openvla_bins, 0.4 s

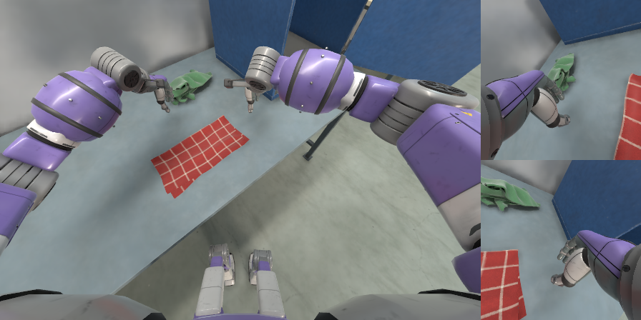R 36 -204 583, 0 47 88, 0 -88 47, 36, tips 15 21 125, 21 72 125, 4 72 125, -12 73 121. L -261 -204 582, 0 46 89, 0 89 -46, 35, tips 15 -22 124, 21 -72 125, 4 -72 125, -12 -72 121. Base. Head 0 62. Camera 1322, 0 -47 -88

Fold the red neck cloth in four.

112 152 116 128 135 141 64 128 134 127 128 126 128 128 127 128 128 127 128 135 133 126 128 142 154 61 128 122 127 128 131 127 128 130 127 128 130 128 128 128 128 128 128
